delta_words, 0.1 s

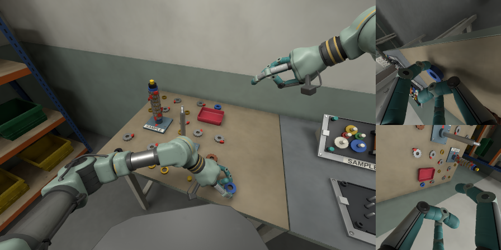R 244 233 445, -54 71 45, -54 -71 46, 65, tips 0 28 102, 41 23 147, -41 24 147. L 135 539 248, 68 72 -14, -71 69 13, 41, tips 0 -28 103, 25 -12 151, -27 -12 151. Base. Head -9 43. Camera 553, 0 68 73, 100 0 0

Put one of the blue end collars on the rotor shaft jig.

R left 14 down 50 away 6 ccw 3 close 1t500500499i501500500m499500500 L left 9 up 30 away 10 tipaway 0 close 15t500500500i490502497m509502498 B500500500
